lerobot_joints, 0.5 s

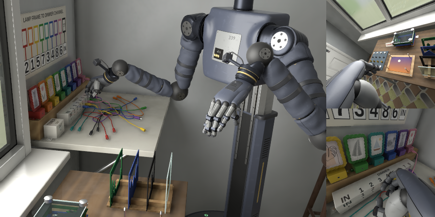R joints -6 17 24 117 -16 -83 86, 427 -531 108, 50 -11 -86, -13 -99 5, 7, tips 17 31 106, 18 63 108, 7 43 74, -10 40 66, -21 39 59. L joints 17 45 2 139 45 -107 33, 423 292 260, 0 0 -100, -100 0 0, 96, tips 15 12 123, 21 -106 124, 4 -106 125, -13 -107 122, -28 -104 102. Torso joints 754. Base. Camera 1149 934 646, -59 -74 -34, -79 61 5
{"right_j1.pos": -5.7, "right_j2.pos": 16.6, "right_j3.pos": 24.4, "right_j4.pos": 116.8, "right_j5.pos": -16.0, "right_j6.pos": -82.8, "right_j7.pos": 86.1, "right_grip.pos": 7, "right_thumb_x.pos": 17.4, "right_thumb_y.pos": 31.1, "right_thumb_z.pos": 106.2, "right_index_x.pos": 17.7, "right_index_y.pos": 63.4, "right_index_z.pos": 107.7, "right_middle_x.pos": 6.6, "right_middle_y.pos": 43.1, "right_middle_z.pos": 74.2, "right_ring_x.pos": -10.3, "right_ring_y.pos": 40.1, "right_ring_z.pos": 66.2, "right_little_x.pos": -21.1, "right_little_y.pos": 38.9, "right_little_z.pos": 59.4, "left_j1.pos": 17.1, "left_j2.pos": 44.6, "left_j3.pos": 1.9, "left_j4.pos": 139.2, "left_j5.pos": 44.7, "left_j6.pos": -107.3, "left_j7.pos": 32.8, "left_grip.pos": 100, "left_thumb_x.pos": 15.1, "left_thumb_y.pos": 12.0, "left_thumb_z.pos": 123.1, "left_index_x.pos": 21.1, "left_index_y.pos": -105.7, "left_index_z.pos": 124.2, "left_middle_x.pos": 4.0, "left_middle_y.pos": -106.2, "left_middle_z.pos": 125.3, "left_ring_x.pos": -12.5, "left_ring_y.pos": -106.9, "left_ring_z.pos": 121.5, "left_little_x.pos": -28.1, "left_little_y.pos": -104.4, "left_little_z.pos": 102.2, "t1.pos": 753.8, "forward.pos": 0.0, "left.pos": 0.0, "turn_left.pos": 0.0}

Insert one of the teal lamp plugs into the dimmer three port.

{"right_j1.pos": -15.5, "right_j2.pos": 30.4, "right_j3.pos": 24.0, "right_j4.pos": 114.7, "right_j5.pos": 17.6, "right_j6.pos": -60.5, "right_j7.pos": 63.4, "right_grip.pos": 8, "right_thumb_x.pos": 17.5, "right_thumb_y.pos": 31.1, "right_thumb_z.pos": 106.2, "right_index_x.pos": 17.5, "right_index_y.pos": 63.6, "right_index_z.pos": 107.6, "right_middle_x.pos": 6.5, "right_middle_y.pos": 43.2, "right_middle_z.pos": 74.4, "right_ring_x.pos": -10.0, "right_ring_y.pos": 39.8, "right_ring_z.pos": 65.8, "right_little_x.pos": -21.5, "right_little_y.pos": 39.4, "right_little_z.pos": 59.0, "left_j1.pos": 17.0, "left_j2.pos": 44.6, "left_j3.pos": 1.8, "left_j4.pos": 139.1, "left_j5.pos": 44.6, "left_j6.pos": -107.2, "left_j7.pos": 32.8, "left_grip.pos": 100, "left_thumb_x.pos": 15.1, "left_thumb_y.pos": 12.0, "left_thumb_z.pos": 123.1, "left_index_x.pos": 21.1, "left_index_y.pos": -105.7, "left_index_z.pos": 124.2, "left_middle_x.pos": 4.0, "left_middle_y.pos": -106.2, "left_middle_z.pos": 125.3, "left_ring_x.pos": -12.5, "left_ring_y.pos": -106.9, "left_ring_z.pos": 121.5, "left_little_x.pos": -28.1, "left_little_y.pos": -104.4, "left_little_z.pos": 102.2, "t1.pos": 754.2, "forward.pos": 0.1, "left.pos": 0.0, "turn_left.pos": 0.0}
